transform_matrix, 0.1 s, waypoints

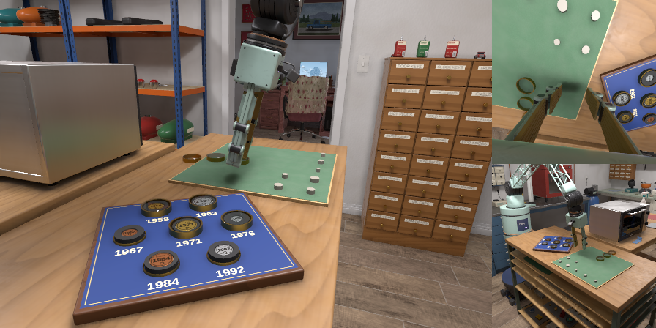R 971 -15 946, -5 22 -98, -99 -11 3, 65. Base. Camera 291 -255 1155, 90 29 -31, 32 -95 2
matrix: 0.101 -0.994 -0.050 0.971 -0.970 -0.109 0.216 -0.015 -0.220 0.027 -0.975 0.946; gripper: 0.065
base: 0.000 0.000 0.000

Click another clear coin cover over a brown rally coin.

matrix: 0.122 -0.992 -0.013 1.059 -0.989 -0.123 0.087 0.014 -0.088 0.002 -0.996 0.945
base: 0.000 0.001 0.000
